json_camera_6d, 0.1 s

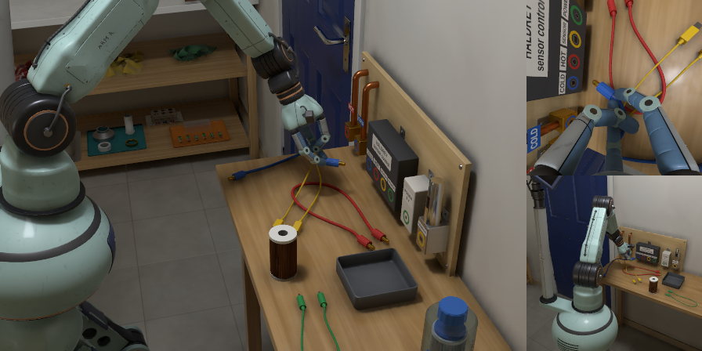R 136 -42 1598, 46 85 24, -84 33 43, 13, tips 0 25 111, 13 2 148, -6 2 146. Base. Camera 920, -3 -84 -53
{"arm": {"position": [0.136, -0.042, 1.598], "rotation": [-0.282, 0.402, -0.871, -0.841, 0.334, 0.426], "gripper": 0.013, "thumb": [0.000, 0.025, 0.111], "index": [0.013, 0.002, 0.148], "middle": [-0.006, 0.002, 0.146]}, "base": [0.000, 0.000, 0.000]}

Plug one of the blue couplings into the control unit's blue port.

{"arm": {"position": [0.149, -0.034, 1.599], "rotation": [-0.058, 0.345, -0.937, -0.864, 0.453, 0.220], "gripper": 0.010, "thumb": [0.000, 0.025, 0.111], "index": [-0.001, 0.001, 0.143], "middle": [0.013, 0.000, 0.135]}, "base": [0.000, 0.000, 0.000]}
